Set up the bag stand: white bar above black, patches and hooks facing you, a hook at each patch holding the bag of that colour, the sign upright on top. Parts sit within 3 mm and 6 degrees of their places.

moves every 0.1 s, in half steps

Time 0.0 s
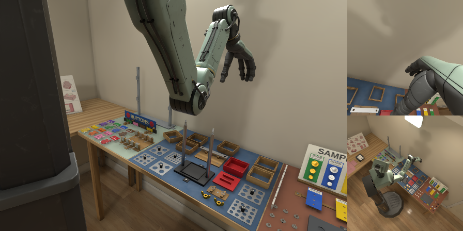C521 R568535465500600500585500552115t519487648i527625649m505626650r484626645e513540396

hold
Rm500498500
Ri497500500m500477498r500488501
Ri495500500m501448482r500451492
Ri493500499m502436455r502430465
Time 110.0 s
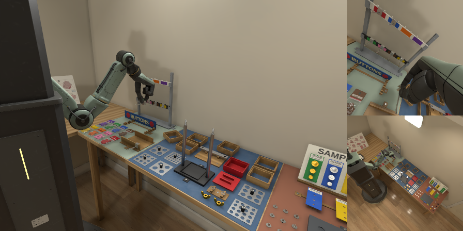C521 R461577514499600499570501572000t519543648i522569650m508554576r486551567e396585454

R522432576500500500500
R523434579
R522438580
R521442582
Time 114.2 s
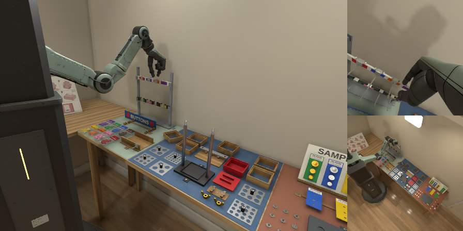C521 R473549555501600499570500571008t519537648i521575650m508553585r487549576e412552484

R489532403496500498500m500500503r500499503
R489542403
R486546404496498500500m500500502
R487550406494498499500m500500502
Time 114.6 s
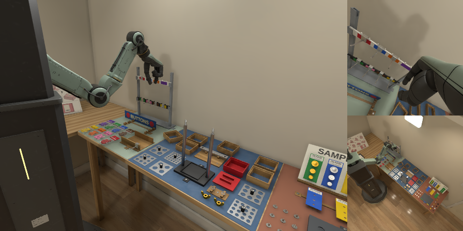C521 R471558531503600497570500572009t519537648i521575650m508553588r487548580e409566471

R488556409
R487560411496500498500
R484562412496500498500
R484564416496500498500
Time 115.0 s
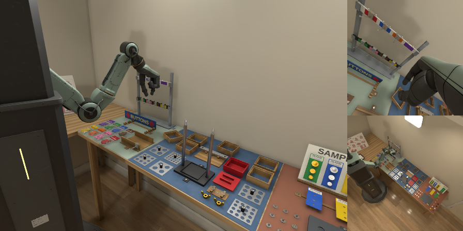C521 R468571511506600495570500572009t519537648i521575650m508553590r487548580e403580457

R485566419496500498500
R484568421496500498500
R483570422496500498500
R484574425496500498500
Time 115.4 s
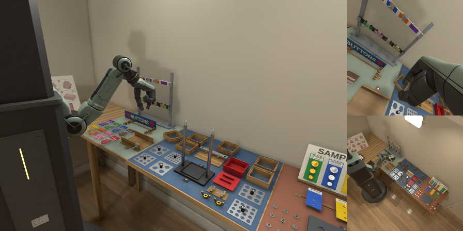C521 R464586493508599493570500572009t519537648i521575650m508553590r487548580e391591443

R484576430496500498500
R481578435496500498500
R481576442496500498500
R485560456
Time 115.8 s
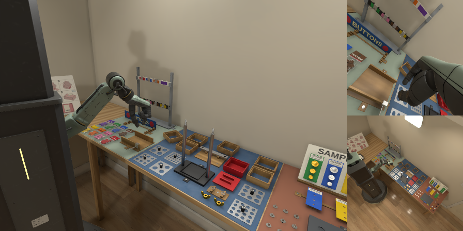C521 R461601480509599491569500572009t519537648i521575650m508553590r487548580e375598431

R490542472498500499500
R495522488
hold
hold
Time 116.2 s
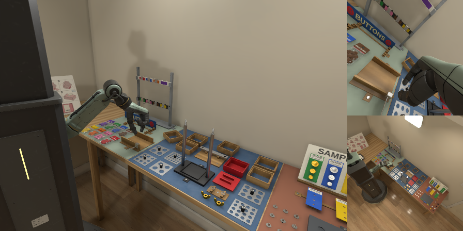C521 R459609474510599491569500572009t519537648i521575650m508553590r487548580e370599428

hold
hold
R499516497
R496538495
R492558493
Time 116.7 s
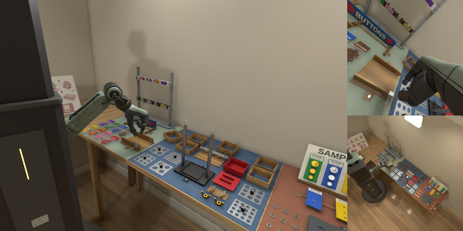C521 R459613474509599490569500572009t519537648i521575650m508553590r487548580e368600427

R491568491
R495560493
R498542499
R500520500
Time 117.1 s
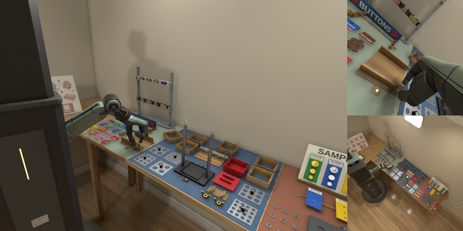C521 R458624473509599490569500572009t519537648i521575650m508553590r487548580e361601425

R500506500
hold
R498500499498500499500
hold
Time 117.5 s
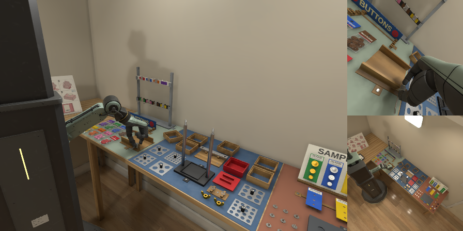C521 R458626473510599490569500572009t519537648i521575650m508553590r487548580e360601424

hold
hold
Rt500504500i500497500
hold
Ri500497500
